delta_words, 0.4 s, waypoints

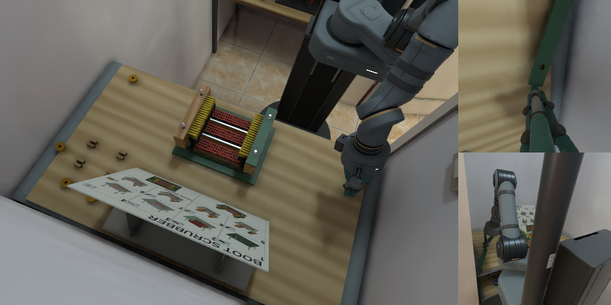R 387 781 239, 16 95 -28, 96 -9 26, 4. Base. Camera 838, 5 91 41, 100 -5 0

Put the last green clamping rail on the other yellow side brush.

R left 3 down 1 away 13 tipaway 1 cw 1 tipright 1 open 3 B500500500
